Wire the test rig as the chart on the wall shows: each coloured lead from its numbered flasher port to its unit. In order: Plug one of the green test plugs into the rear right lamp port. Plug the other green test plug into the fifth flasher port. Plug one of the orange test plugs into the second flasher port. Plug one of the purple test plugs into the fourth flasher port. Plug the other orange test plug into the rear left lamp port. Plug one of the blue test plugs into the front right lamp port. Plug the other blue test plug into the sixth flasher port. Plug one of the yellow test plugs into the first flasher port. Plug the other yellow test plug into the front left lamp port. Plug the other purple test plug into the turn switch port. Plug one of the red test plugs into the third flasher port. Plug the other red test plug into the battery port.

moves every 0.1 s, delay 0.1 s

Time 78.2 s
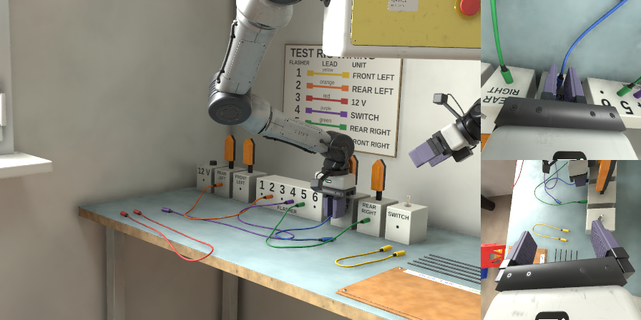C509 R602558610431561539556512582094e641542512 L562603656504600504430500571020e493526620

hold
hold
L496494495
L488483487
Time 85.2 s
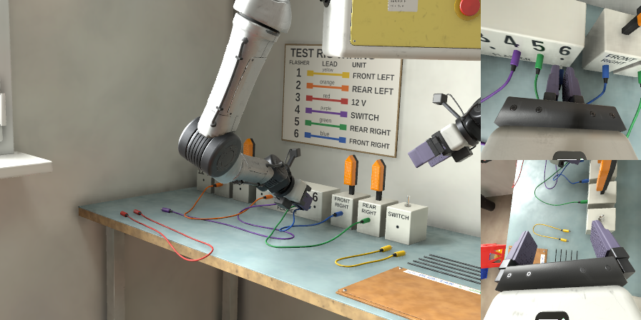C509 R602558610431561539556512582094e641542512 L545600671560555558570500428010e485548574

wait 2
L504501503
L507502506
L507502507
L505501505
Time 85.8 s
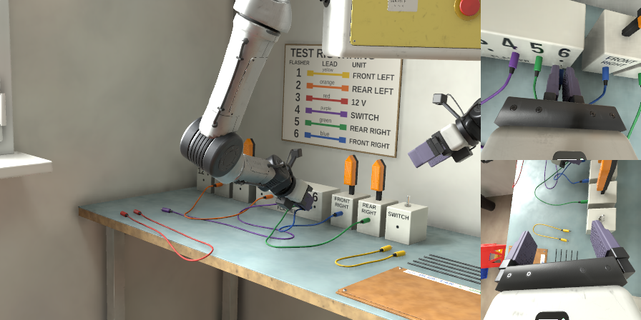C509 R602558610431561539556512582094e641542512 L547600672560555558570500428010e486548576

L504500504
L504499504
L506498506
L508497508
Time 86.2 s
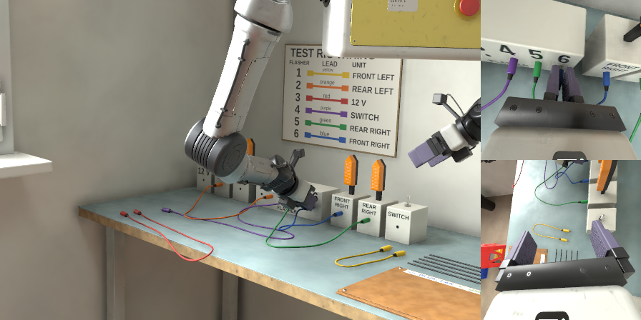C509 R602558610431561539556512582094e641542512 L548600674560556558570500428010e488548577

L510497509
L511496510
L511496510
hold
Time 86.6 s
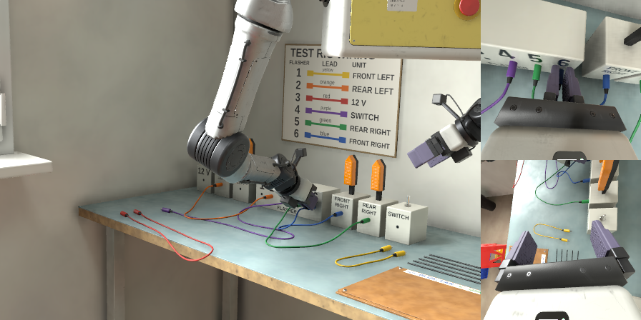C509 R602558610431561539556512582094e641542512 L549600675559557557570500428010e490548579

hold
L507496507
L504498504
L501499501
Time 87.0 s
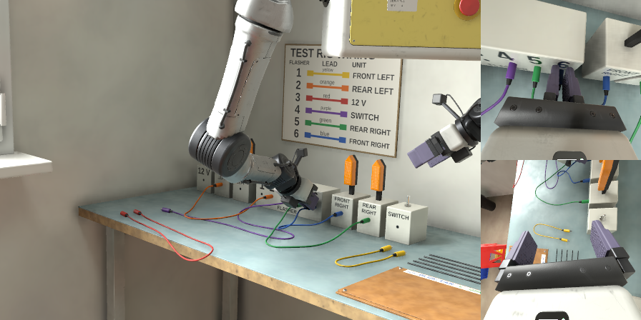C509 R602558610431561539556512582094e641542512 L550600675559557557570500428010e490548579

L500500500
L499500498
L498500498
hold
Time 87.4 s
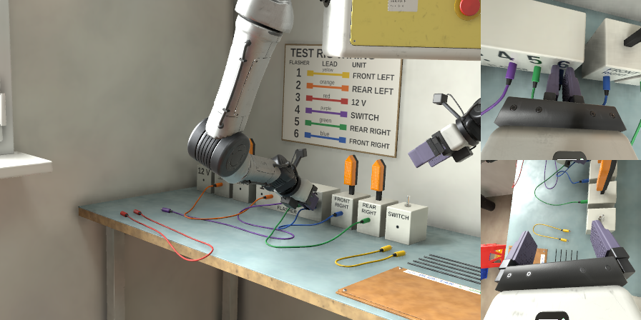C509 R602558610431561539556512582094e641542512 L550600675560556558570500428010e489548579

L498500498499500500500
hold
hold
L498500498500500500517
